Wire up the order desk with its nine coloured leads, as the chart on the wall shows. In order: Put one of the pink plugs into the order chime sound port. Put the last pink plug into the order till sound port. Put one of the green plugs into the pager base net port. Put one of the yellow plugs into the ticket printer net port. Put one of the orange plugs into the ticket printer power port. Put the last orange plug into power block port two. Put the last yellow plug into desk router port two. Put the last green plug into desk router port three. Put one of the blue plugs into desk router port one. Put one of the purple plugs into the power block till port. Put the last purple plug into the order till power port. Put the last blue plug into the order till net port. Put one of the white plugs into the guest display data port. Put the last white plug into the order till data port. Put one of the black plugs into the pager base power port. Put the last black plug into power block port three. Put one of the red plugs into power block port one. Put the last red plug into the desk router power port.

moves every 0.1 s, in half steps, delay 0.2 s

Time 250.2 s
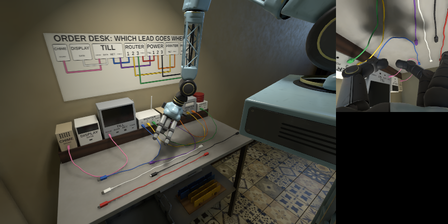C524 R487608436452588499496496400017t500479658i530625657m500519660r470625656e534433427

R475512447497464501500
R473518438497464501500
R471526435498466499500
R471538437498474499500
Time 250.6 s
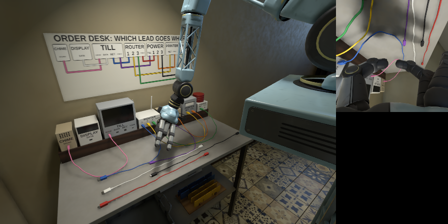C524 R481610425454587485523495403017t500479658i530625657m500519660r470625656e535436430

R474548444497484501500
R484548463
R494540483500498500500
R499524495
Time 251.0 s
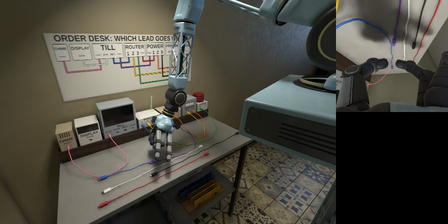C524 R476619412457587476538494408017t500479658i530625657m500519660r470625656e527444430

hold
hold
hold
R503514499500502500500
R504528498500504500500
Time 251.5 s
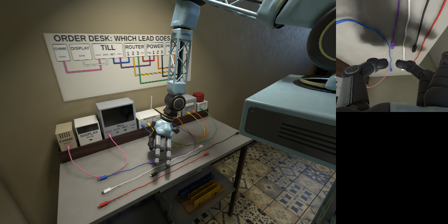C524 R475623411457587476539494408017t500479658i530625657m500519660r470625656e523449430

R504538498500506500500
R504540498500506500500
R504542498500504500500
R503540499
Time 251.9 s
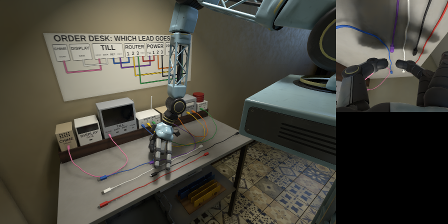C524 R476628411457587477536494407017t500479658i530625657m500519660r470625656e521453430

R503536499e486534504
R502528501e491528504
R502520501500502500500e493520500
R500512500e494512499
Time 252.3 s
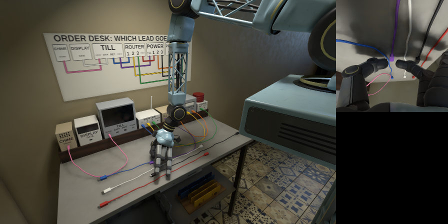C524 R476637410456587478535494406017t500479658i530625657m500519660r470625656e517461431

R499506497e495506497
Re499504502
R501504498
hold
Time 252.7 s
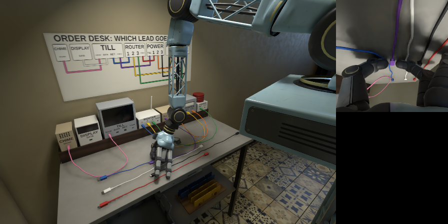C524 R476639411456587478534494406017t500479657i530625657m500519660r470625656e516464431

Rt500502501m500499500
R500504496t500505501m500495500
R500504496500498500500
Rt500499500m500495500
Rm500495500
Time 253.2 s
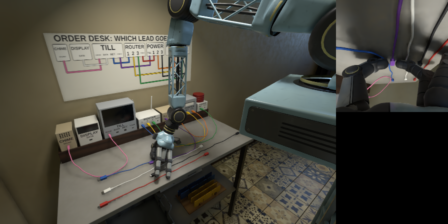C524 R476639411456587479534494406015t500480657i530625657m500518660r470625656e516464431

Rm500495500
Rt500501500m500498499r500499501
Rt500503500i500496503m500496498r500496503
Rt500504500i500495505r500495505
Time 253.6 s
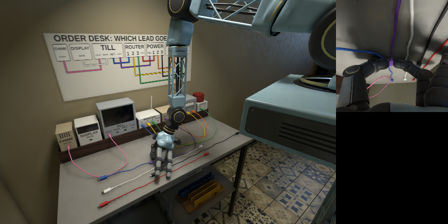C524 R476639410456587478535494406008t500481656i530625657m500512660r470625656e516464431

Ri500494505m500496498r500495505
Rt500504499i500493506m500495497r500495504
Rt500504499m500494497r500498502
Rt500505498i500493506m500493496r500499501
